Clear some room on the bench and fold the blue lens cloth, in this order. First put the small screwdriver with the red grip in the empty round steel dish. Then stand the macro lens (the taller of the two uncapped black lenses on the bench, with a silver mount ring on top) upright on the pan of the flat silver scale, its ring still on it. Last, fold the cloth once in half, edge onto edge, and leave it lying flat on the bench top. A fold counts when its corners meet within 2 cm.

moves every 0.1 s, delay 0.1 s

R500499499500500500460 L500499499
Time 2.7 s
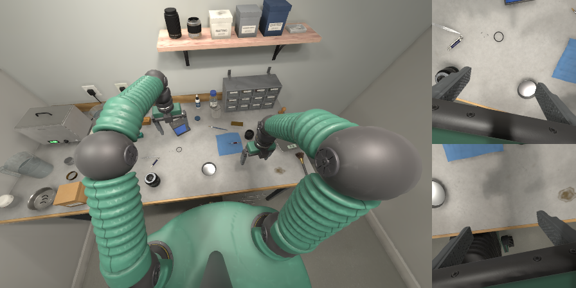C558 R548663325500600500598500522110e548542267 L452643356500600500598500522110e451560278

R499499501500499500460 L496499497
R498501504500496500460 L491499493
R497504510500492500460 L481498487
R496508517500487500460 L471498481
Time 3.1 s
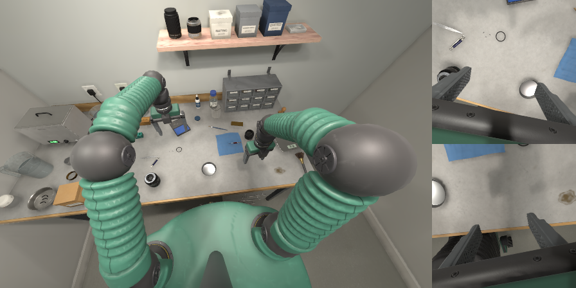C558 R548664328500600500596500527064e548543269 L448643353500600500598500522110e449559276

R495510523501484500466 L461498476
R494512525501482500500 L456499473
R494512526501481500500 L454498471
R494512527500480500500 L454498470
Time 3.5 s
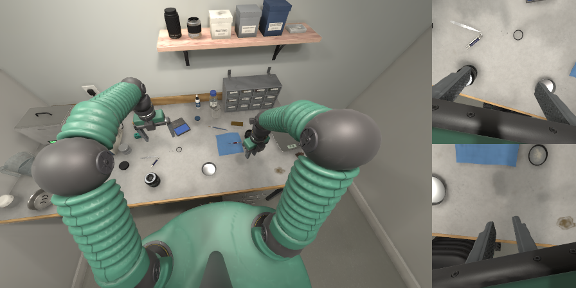C559 R546669338500600500586500551030e548548281 L431643343500600500598500522110e444553268

R495512527501480500500 L454498471
R495513527501480500500 L454499471
R495512527501481500500 L454499471
R495512527501481500500 L454499471
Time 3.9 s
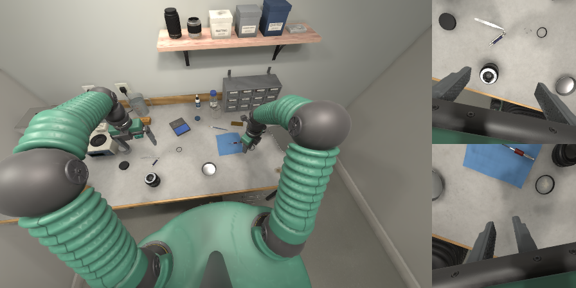C559 R543676351500600499566501576030e549554292 L409643330500600500598500522110e439550262

R495512527501481500500 L454499470
R495513527501481500500 L454498470
R495514526501480500500 L454498471
R495515525501480500500 L454499471
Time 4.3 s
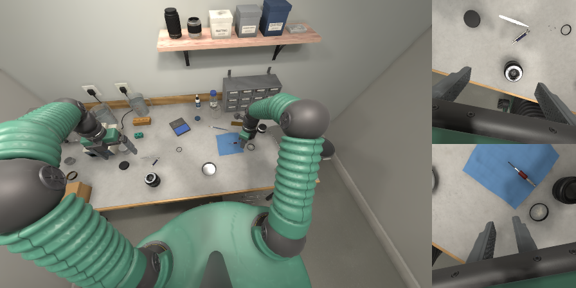C558 R541682363500600499541501591030e551563302 L390643318500600500598500522110e433549257

R495516525501481500500 L454499471
R495517525501481500500 L454498471
R496518523501481500500 L454498471
R496519522501480500500 L455499471
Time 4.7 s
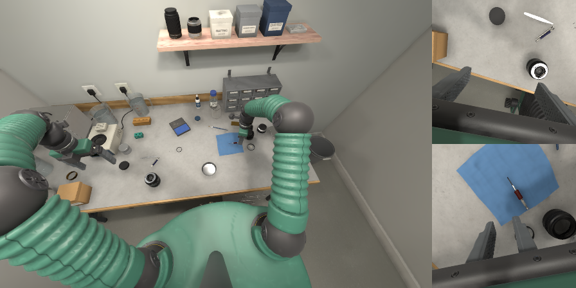C559 R539689372500600500518500598030e552573311 L373643308501600500598499522110e427551256

R497520520501481500500 L457499472
R497519518501483501500 L461499474
R498515514501486500500 L469498480
R499511509501491500500 L479498486
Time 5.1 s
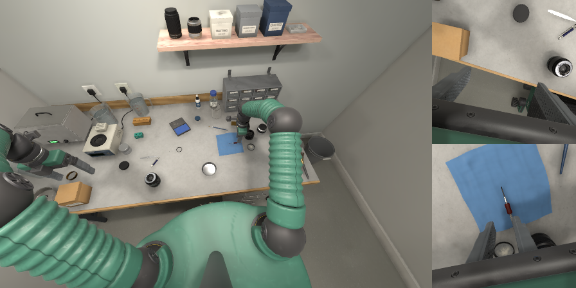C559 R538697380500600500493500600030e553584317 L357643298501600500598499522110e419554255

R499505504501495500500 L489498492
hold
R501499499
hold
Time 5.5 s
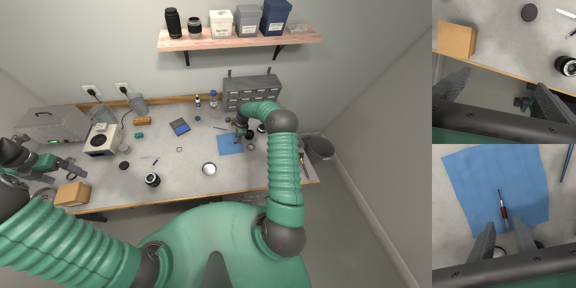C558 R538699381500600500488500599030e552585318 L354643296500600500598500522110e417555255

hold
L501499499
hold
R501497499
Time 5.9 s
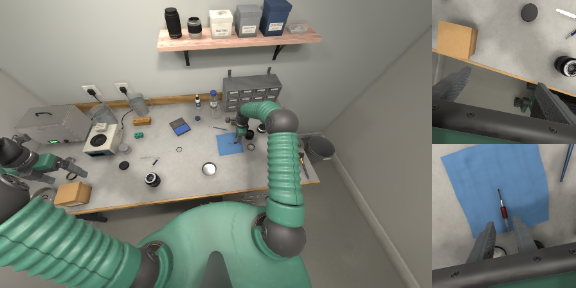C559 R538699381500600500489500599030e552585318 L354643296500600500598500522110e418555255

hold
hold
hold
R499504499
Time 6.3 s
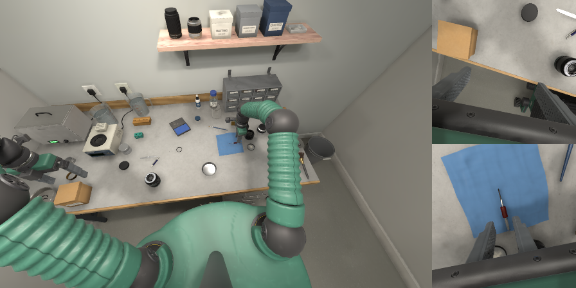C559 R538699381500600500489500599030e552585318 L354643296500600500598500522110e417555255

R497510499 L501498499
R495517500500501500500
R495520501
R496518500
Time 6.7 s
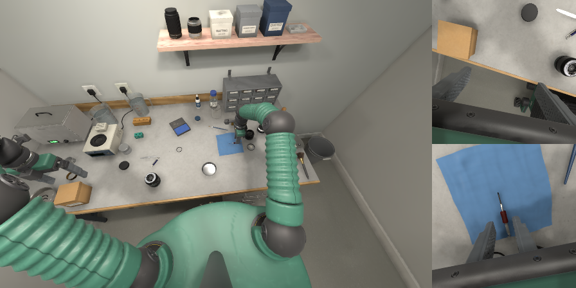C559 R536707381500600500489500599030e551590320 L354643296500600500598500522110e418555255

R498514500
R500510499
R501508499
R501503499
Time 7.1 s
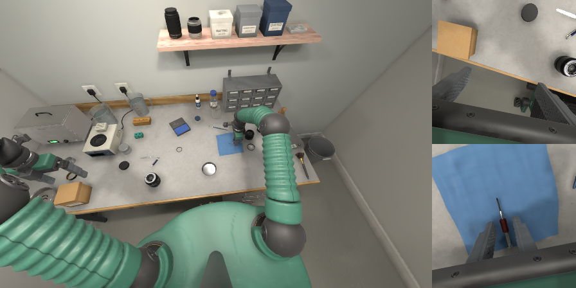C559 R535711381500600500490500599030e550594322 L354643296500600500598500522110e418555255

R501501499
hold
hold
R501498499500500500495
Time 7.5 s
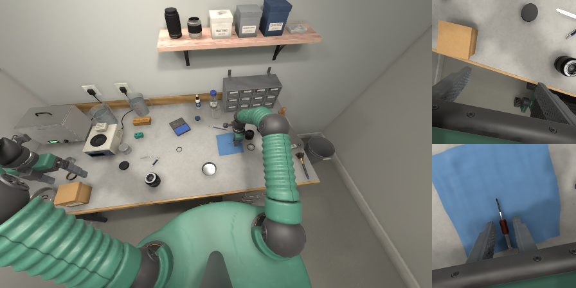C559 R535711381500600500489500599029e550594322 L354643296500600500598500522110e418555255

hold
R501499499500500500495
hold
R501499499500500500495
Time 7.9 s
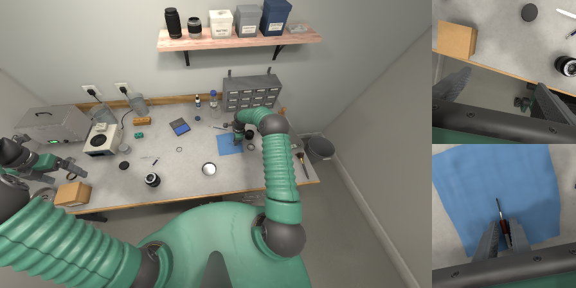C559 R535711381500600500489500599020e550594322 L354643296500600500598500522110e418555255

hold
R500499500500500501495
hold
R501499499500500500497
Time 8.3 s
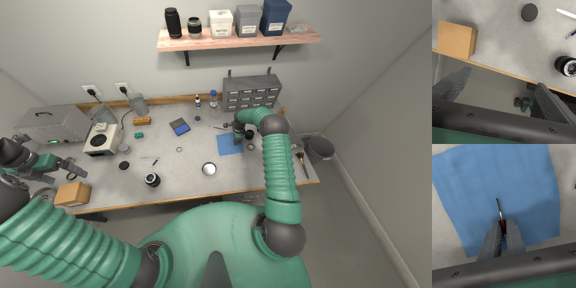C559 R535711382500600500489500599011e550594322 L354643296500600500598500522110e418555255

hold
hold
hold
R500492498500501501500
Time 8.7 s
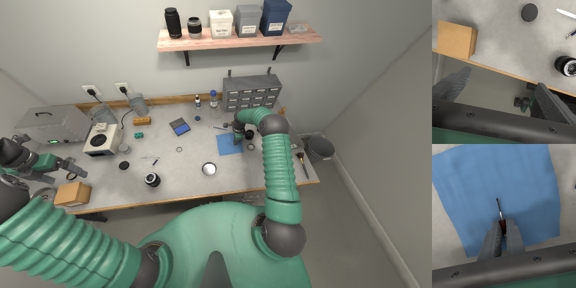C559 R535712381500600500489500599010e550594322 L354643296500600500598500522110e418555255

R498484496500503501500
R493472491500505501500
R486466484500506502500
R476472474501508503500
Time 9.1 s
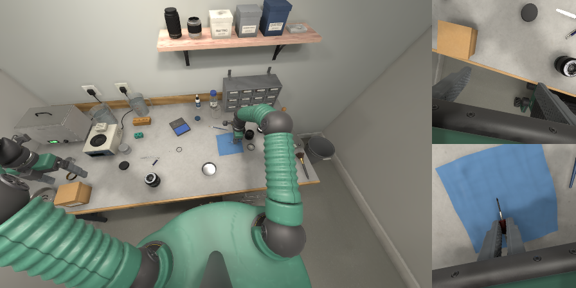C559 R531701377498600501497499600010e550585318 L354643296500600500598500522110e417555255

R467484464500509503500
R462495459500509503500
R462500458500508503500
R462502458499508503500
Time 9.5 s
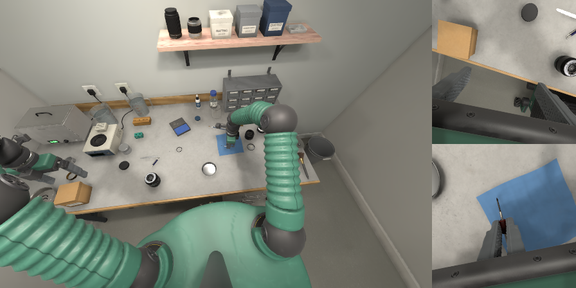C558 R515699360494600502510498599010e543574312 L354643296500600500598500522110e418555255

R462503458499509503500
R462503458500509503500
R463502459500509503500
R465502461500508503500
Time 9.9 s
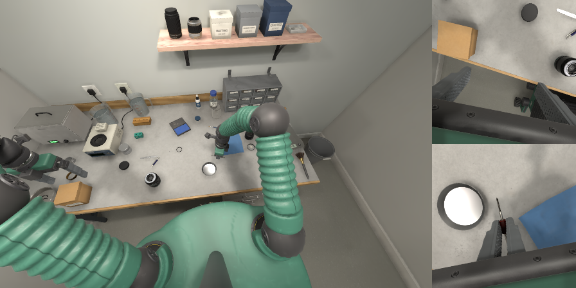C558 R501700345491600503521499598010e533568306 L354643296500600500598500522110e418555255

R469502465500507502500
R477501474500505502500
R485500484499503502500
R495500492499502501500
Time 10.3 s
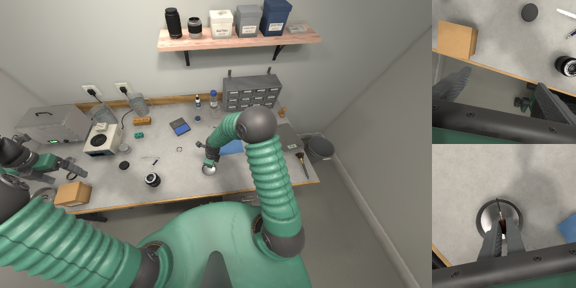C558 R491701335489599504529500596010e526567302 L354643296500600500598500522110e418555255

R499499497
hold
hold
hold
R501503499
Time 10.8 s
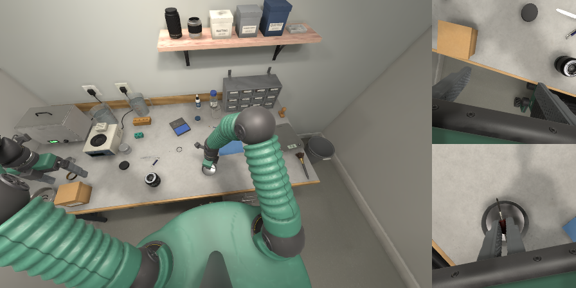C558 R490702334488599504530500595010e525567301 L354643296500600500598500522110e418555255

R501507499
R501511500
R501512500
R501511499
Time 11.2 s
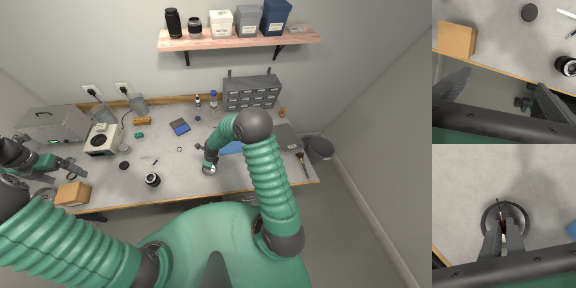C558 R490706334488599503530500595010e524570304 L354643296500600500598500522110e418555255

R501509499
R501507499
R501505499
hold
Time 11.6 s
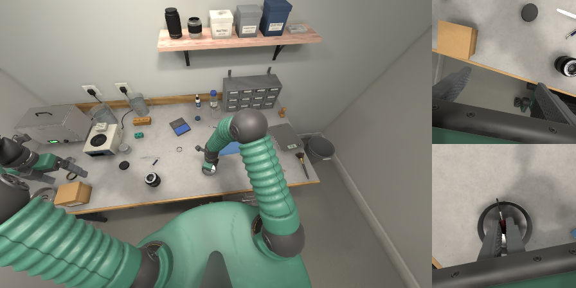C558 R490710334488599503530500595010e523572305 L354643296500600500598500522110e418555255

R501500499500500500515
hold
hold
R501499500
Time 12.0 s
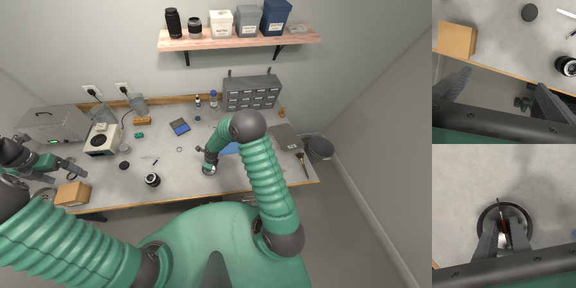C558 R490710334489599503530500595025e523573305 L354643296500600500598500522110e418555255

hold
hold
R501499499
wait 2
R501492499
R501486499
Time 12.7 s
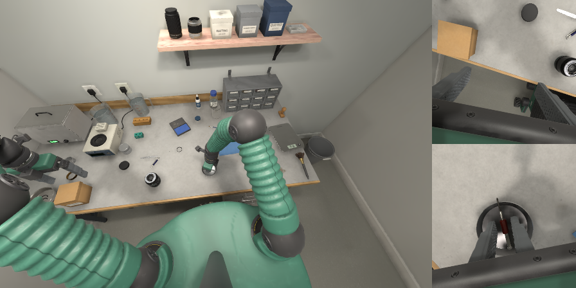C558 R490709334489599503530500595025e523572305 L354643296500600500598500522110e418555255

R501488499e509494499
Re514500506
Re517504510
Re518506511
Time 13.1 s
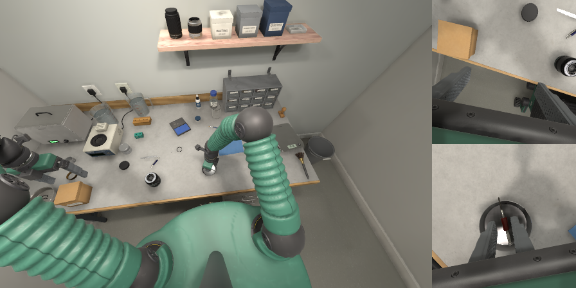C558 R490707334489599503530500595025e528571306 L354643296500600500598500522110e418555255

Re520507511
Re522508512
Re524510513
Re527513514
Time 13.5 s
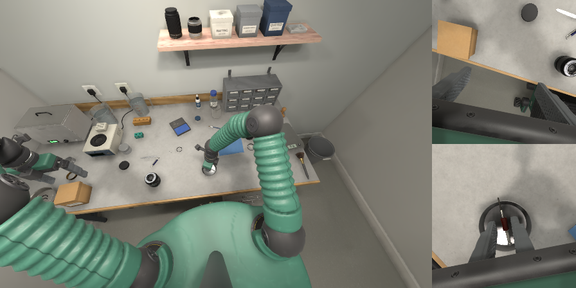C558 R490707334489599503530500595025e537574311 L354643296500600500598500522110e418555255

Re530517515
Re533522516
Re536527516
R501499499501499501540e536532515
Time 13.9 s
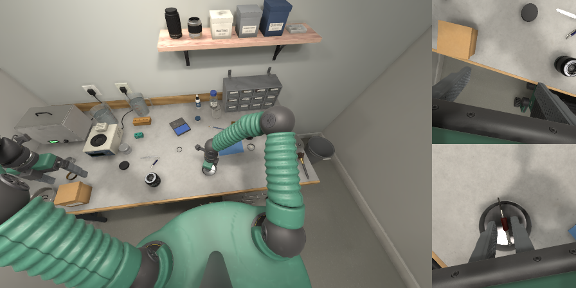C558 R490707334489599503530500595025e550582317 L354643296500600500598500522110e418555255

R498486499501500501540e528518507
R494468499501502501540e515495496
R486456496501505501540e502479489
R477453493501509502540e492476488
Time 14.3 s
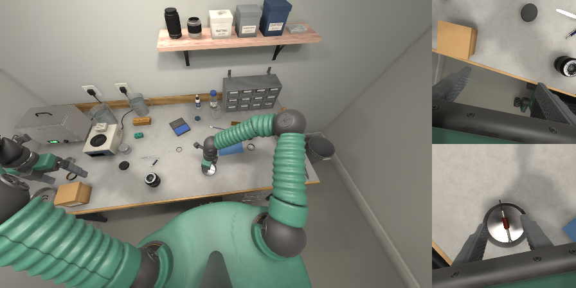C559 R487696333488599505533499594071e557582316 L353643296500600500598500522110e417555255

R464462490501511502534e479481491
R454476489501511502500e466490496
R447488487501511503500e457499499
R445496487502511503500e454504500
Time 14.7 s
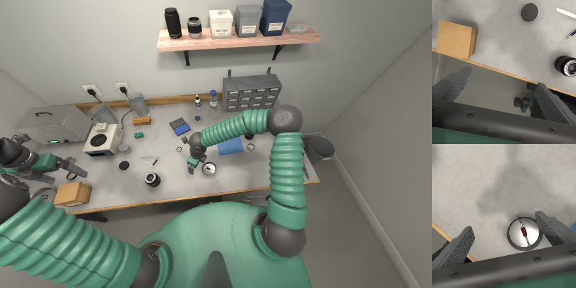C558 R469685329486599509548499588105e545577314 L354643296500600500598500522110e418555255

R445499486502511503500e452508498
R445500486502511503500e452511496
R446499487502511503500e453512493
R446500487502511503500e453514490
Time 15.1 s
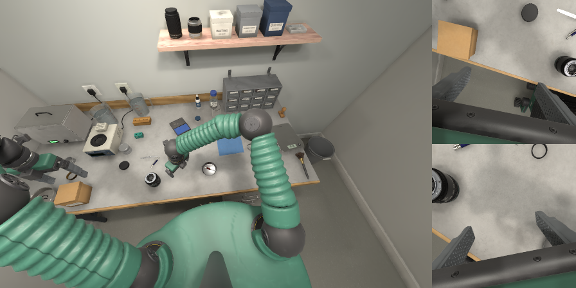C558 R443686323485598514563499577105e525581312 L354643296500600500598500522110e418555255

R445500487502511503500e453516487
R446500487503511503500e453519484
R448499487503511503500e456521482
R452500488502510503500
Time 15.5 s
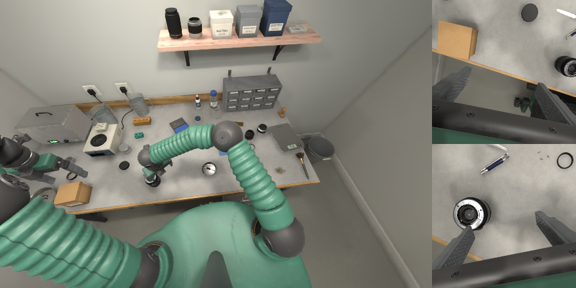C558 R421686318484597519575499566105e506588306 L354643296500600500598500522110e418554255

R463499491502508503500
R475499495502505503500
R488499498e490511496
hold
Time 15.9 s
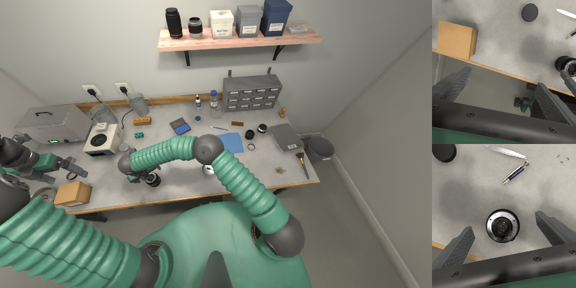C558 R412686316483596522579500561105e497594301 L354643296500600500598500522110e419554255

hold
hold
hold
R500504499
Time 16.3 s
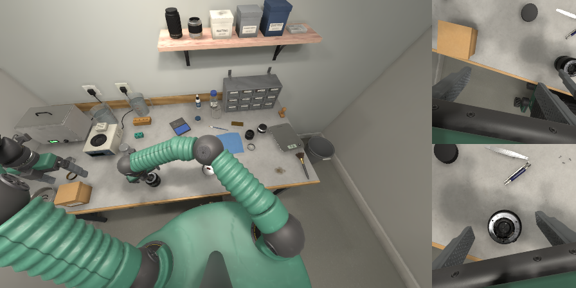C558 R411686316483596522579500561105e497594301 L354643296500600500598500522110e419554255

R500513499
R500526499e493523503
R500535499e494533506
R500535499e495535506
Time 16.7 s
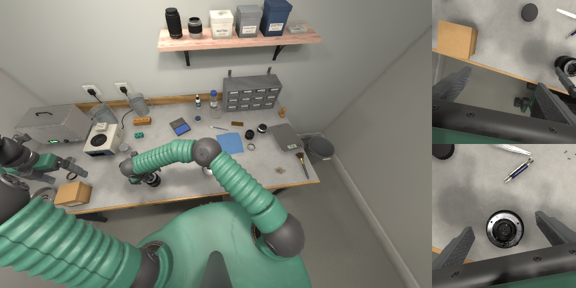C558 R411697316483596522579500561105e496602302 L354643296500600500598500522110e419554255

R501528500e496526503
R501520499e497519501
R501514499e498514500
R501507499e498511500
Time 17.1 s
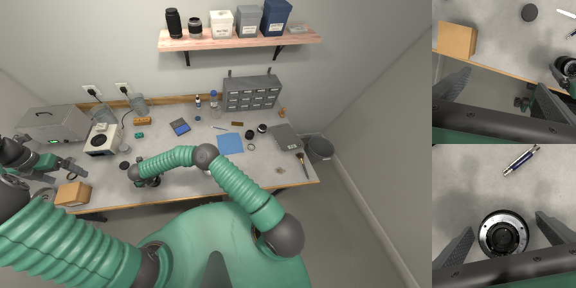C558 R411707316483596522579500561105e495611303 L354643296500600500598500522110e419554255

hold
hold
R502498499500500500494
hold
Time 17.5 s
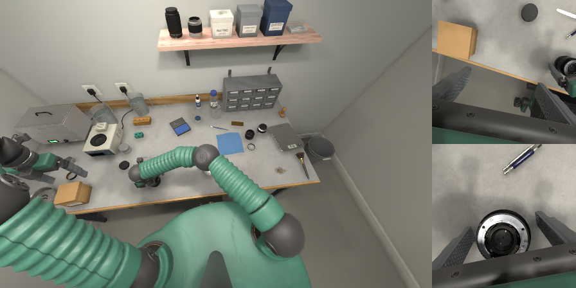C558 R411707316483596522579500561099e495611303 L354643296500600500598500522110e419554255

R501499499500500500494
hold
R501499499500500500494
hold
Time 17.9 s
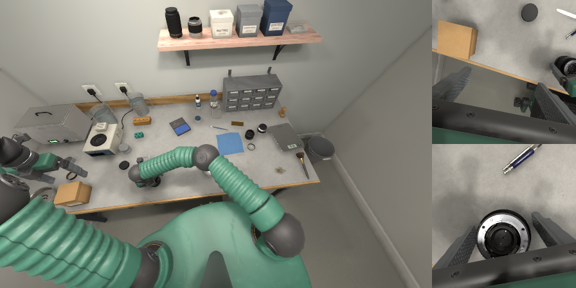C558 R411707316483596522579500561087e495612303 L354643296500600500598500522110e419554255

R502498499500500500494
hold
R501498500500500500494
hold
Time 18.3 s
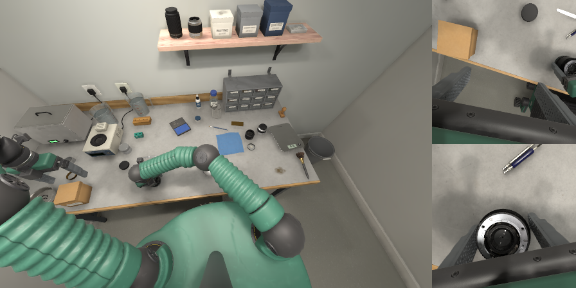C558 R411707316483596522579500561075e495612303 L354643296500600500598500522110e419554255

R501498499500500500494
hold
R502498499500500501494
hold
